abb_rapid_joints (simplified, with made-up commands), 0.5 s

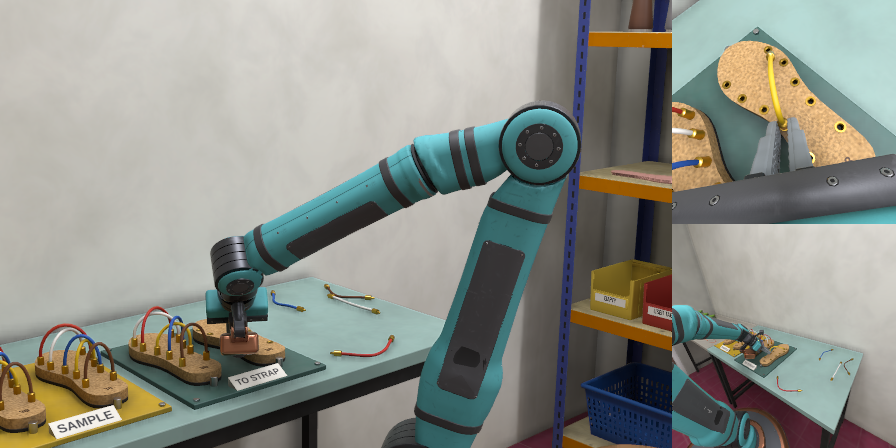R joints -38 -22 141 -48 55 -85, 438 124 56, 56 -34 -76, -50 -87 2, 10. Camera -980 1003 627, 77 -61 -21, -62 -79 1
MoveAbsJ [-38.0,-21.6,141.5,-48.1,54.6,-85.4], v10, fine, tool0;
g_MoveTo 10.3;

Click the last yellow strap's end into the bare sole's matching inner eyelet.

MoveAbsJ [-37.1,-20.7,142.1,-47.6,53.2,-85.4], v20, fine, tool0;
g_MoveTo 0.3;
